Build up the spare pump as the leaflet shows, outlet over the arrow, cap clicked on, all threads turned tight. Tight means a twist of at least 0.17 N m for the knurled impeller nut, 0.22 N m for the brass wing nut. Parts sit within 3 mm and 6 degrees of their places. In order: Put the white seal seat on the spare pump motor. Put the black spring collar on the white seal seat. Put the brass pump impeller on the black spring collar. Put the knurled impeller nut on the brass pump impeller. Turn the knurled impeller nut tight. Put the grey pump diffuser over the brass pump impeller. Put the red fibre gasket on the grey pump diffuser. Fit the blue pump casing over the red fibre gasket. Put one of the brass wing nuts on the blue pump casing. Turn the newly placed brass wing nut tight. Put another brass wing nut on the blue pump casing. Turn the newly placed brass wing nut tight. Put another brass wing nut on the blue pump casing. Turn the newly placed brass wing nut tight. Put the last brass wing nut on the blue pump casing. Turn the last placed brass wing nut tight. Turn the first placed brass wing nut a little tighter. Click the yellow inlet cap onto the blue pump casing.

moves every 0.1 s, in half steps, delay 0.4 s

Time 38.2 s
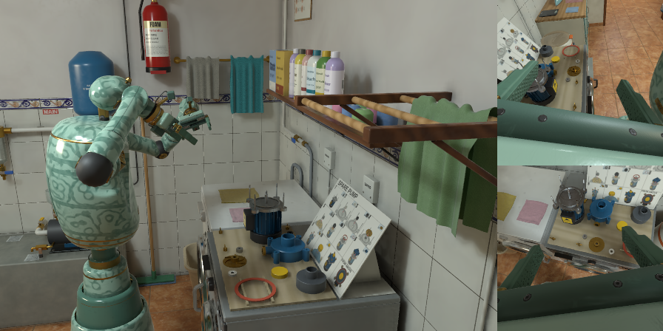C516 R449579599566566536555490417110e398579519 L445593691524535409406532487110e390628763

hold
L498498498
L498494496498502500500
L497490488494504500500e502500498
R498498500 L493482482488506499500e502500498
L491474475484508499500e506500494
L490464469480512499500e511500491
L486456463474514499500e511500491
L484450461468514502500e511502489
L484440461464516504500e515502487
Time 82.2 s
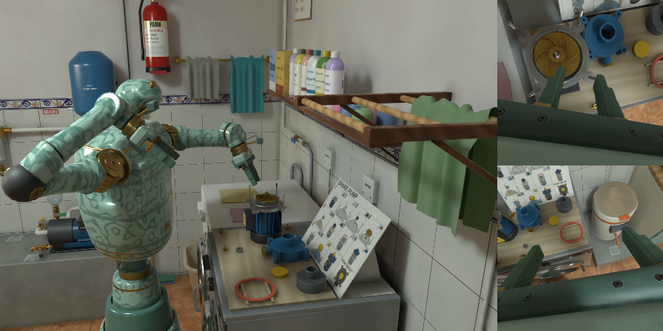C516 R450579535575566499507490401110e366579491 L506632641543590492482500402040e482604717

L472560456487418519503e509510442
L476568459485418515500e508534460
L480576459483420513500
L486586461479420511500
L492592465480422507500
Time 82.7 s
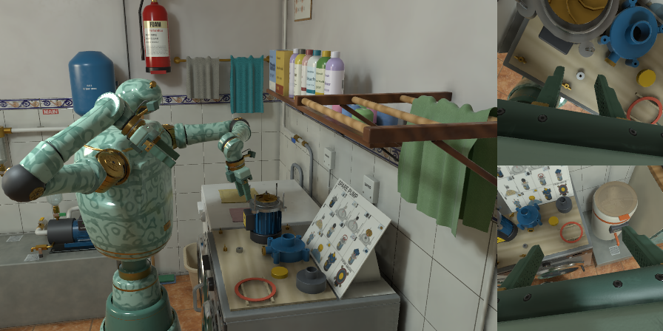C516 R450579535575566499507490401110e366579491 L496644629521597515558501418046e489588695

L493598478480430505500
L494594492484442501500
L496572506490464499500
L495546512494484500500
L495520510496494500500
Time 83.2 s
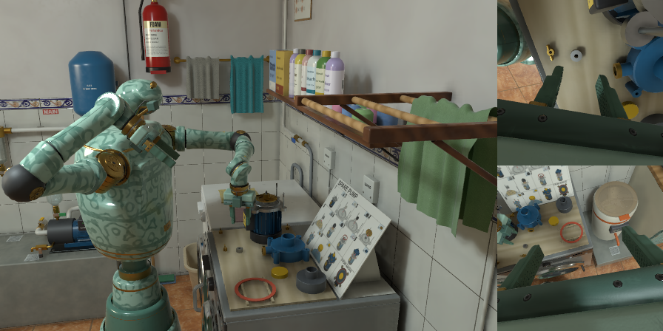C516 R450579535575566499508490401110e365579491 L492667619502600508598500480046e490600687

hold
hold
hold
L500518500
L500536500
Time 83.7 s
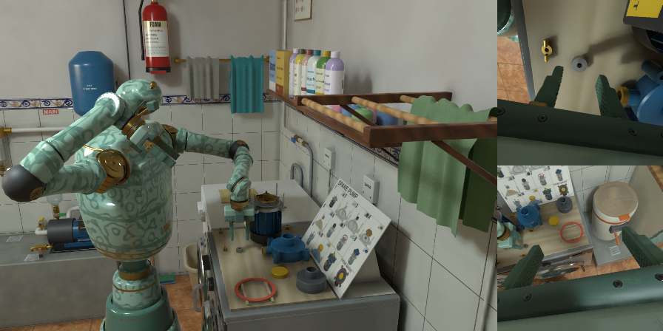C516 R450579536575566499508490401110e366579491 L490681620500600502600499505046e489612690

L498544500500502500500
L500542498
L500536500
L498528502
L498514500
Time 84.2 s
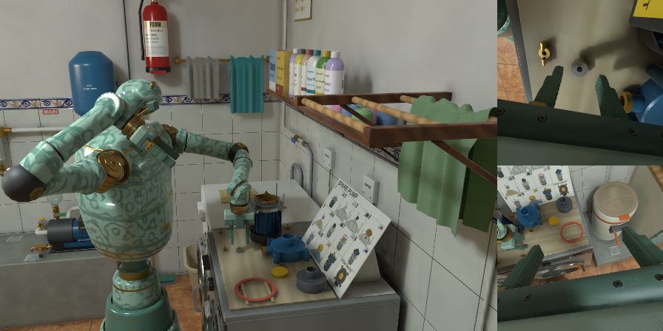C516 R450579536575566499508490401110e366579491 L490686620500600502600499504046e488614690

hold
hold
L500500500500500500460
L500500502500500500460
L500498502500500500465
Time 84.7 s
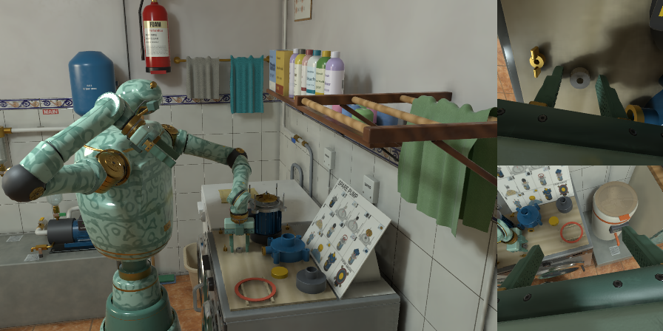C516 R450579535575566499508490401110e366579491 L490694620500600502600499504046e487620689

L500498500
hold
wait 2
L506476498498498500500
L514448495496494500500
L531426492496484500500
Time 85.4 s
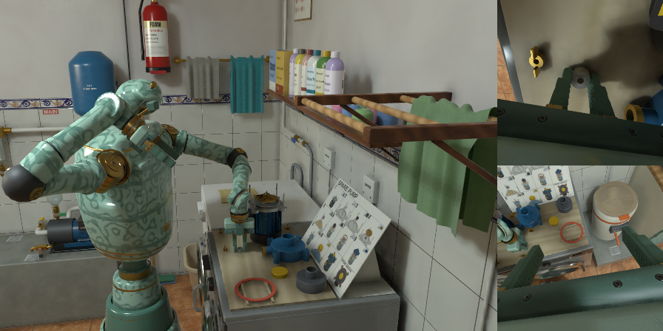C516 R450579535575566499508490401110e366579491 L490694620500600502600500504023e487620689

L545414491498474500500
L554408493498466500500
L558406495498460500500
L560406505498452500500
L557406515498444500500
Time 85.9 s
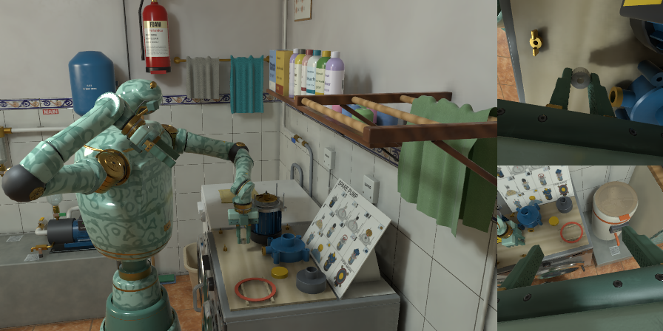C516 R450579536575566499508490401110e366579491 L495682619501600499599499512023e488614690

L550408529498436500500
L544412545500428500500
L530422566502420500500
L515436581502418502500
L503458594502424504500
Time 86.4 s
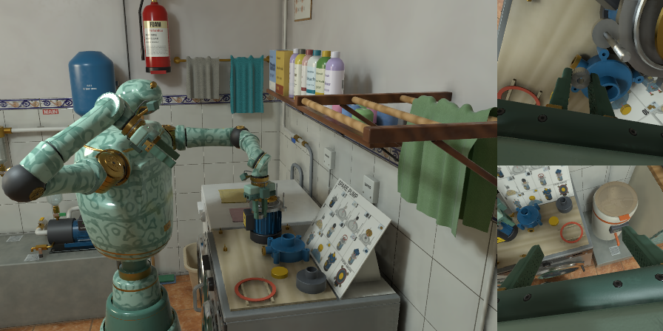C516 R450579535575566499508490401110e366579491 L511656620502600498583499555023e490596690

L494478598502434504500
L495496580502456504500
L499510554502476504500
L501510526502490504500
L500504508
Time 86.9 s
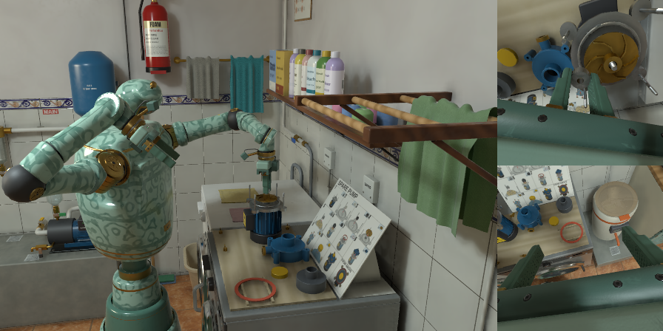C516 R450579535575566499508490401110e366579491 L517639641502600500525499597023e486580704

hold
hold
hold
L500502500
L500504500
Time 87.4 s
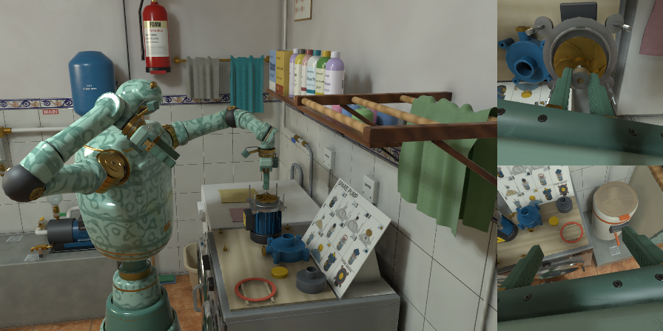C516 R450579535575566499508490401110e366579491 L517640651500600502508498600023e482579714

L500506500
L500508500
L500508500
L500508500
L498508500
L498508500
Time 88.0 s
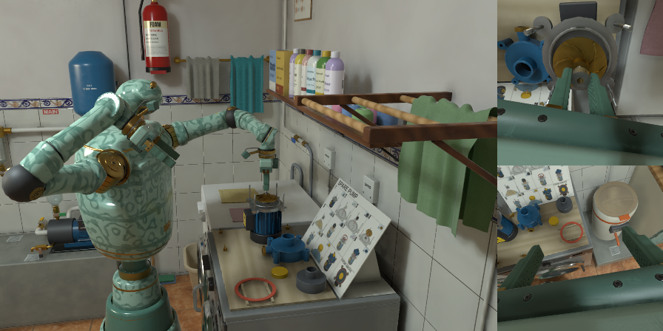C516 R450579536575566499508490401110e366579491 L517641651500600502509498600023e482579714

L500510500
L500508500
L498504502
hold
hold
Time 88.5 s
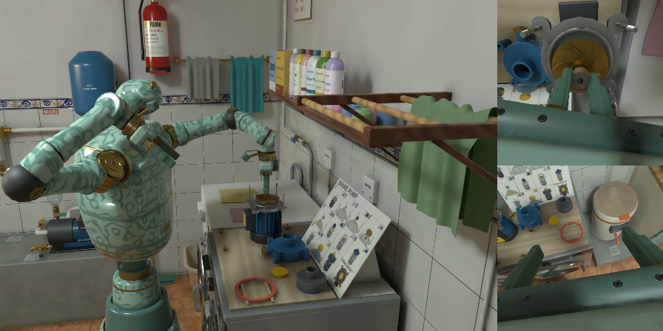C516 R450579535575566499508490401110e366579491 L517644651500600502509498600023e483581713

hold
L498500502500548500504
L498498502500594500500
L498498502502610500500
L498498502502610500500
L498498502500610500500
L498500502500612500500
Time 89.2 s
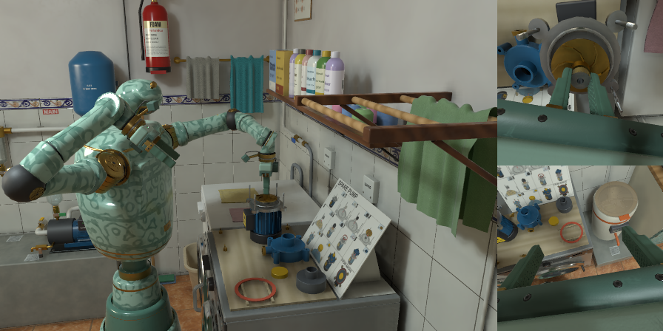C516 R450579535575566499508490401110e366579491 L517645651500600502523498597023e483583714

L500500502502612500500
L500500502502610500500
L500500502500610500500
L500500502500610500500
L500500502500610500500e500536496
